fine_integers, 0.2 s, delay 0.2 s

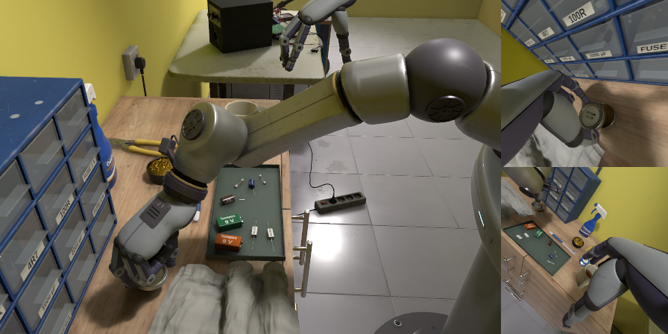R 517 0 239, 0 0 -100, 88 47 0, 106, tips 16 -12 136, 28 115 137, 6 116 138, -18 116 134. L 681 465 43, 5 -1 -100, -45 -89 -2, 27, tips 16 -13 137, 25 -82 138, 5 -32 83, -11 -29 73. Camera 394 842 565, 25 -78 -58, -95 -30 0
51697,14,23889,-16182,-26926,-1,10560,1640,-1215,13572,2838,11470,13733,550,11575,13786,-1762,11578,13387,68056,46475,4333,-30485,7280,-826,2737,1583,-1301,13655,2526,-8203,13812,550,-3173,8308,-1104,-2867,7253

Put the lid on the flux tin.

51702,2,23893,-16184,-26926,-2,10560,1639,-1214,13573,2838,11469,13733,550,11575,13786,-1762,11577,13388,69148,45652,3451,-30835,7357,-2710,1241,1689,-2073,13598,2517,-7505,13707,550,-3171,8293,-1089,-2876,7253
